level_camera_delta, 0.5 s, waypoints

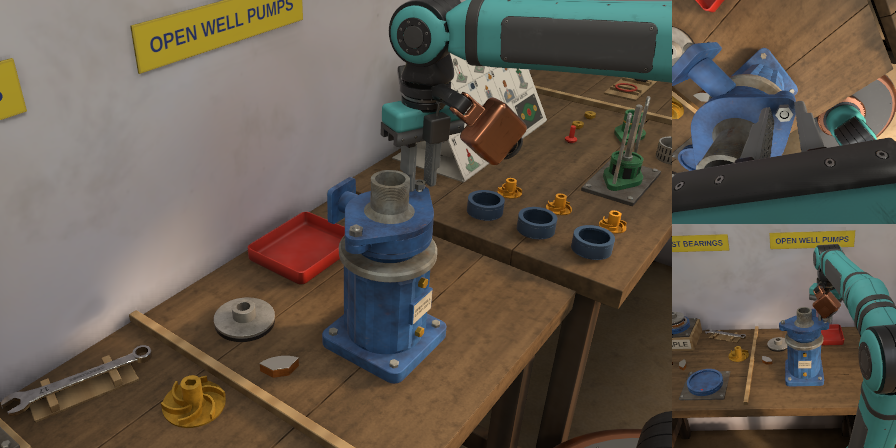R 119 482 903, 0 100 0, 90 0 44, 26. Camera 1480, 0 53 85, 100 1 0

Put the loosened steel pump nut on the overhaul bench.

R500500500500640501500
